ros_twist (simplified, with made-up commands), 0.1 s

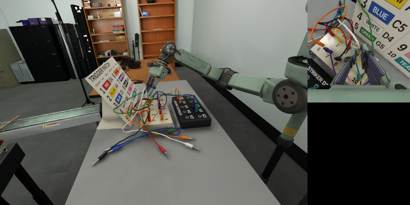R 778 -171 122, 37 51 -77, 81 -58 1, 13. Base. Camera 579 494 447, 22 -84 -49, -97 -22 -6

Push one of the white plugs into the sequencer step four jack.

twist: {linear: {x: 0.010, y: 0.006, z: 0.015}, angular: {x: -0.04, y: -0.01, z: 0.04}}
gripper: {position: 0.000}
cmd_vel: {linear: {x: 0.000, y: 0.000}, angular: {z: 0.00}}
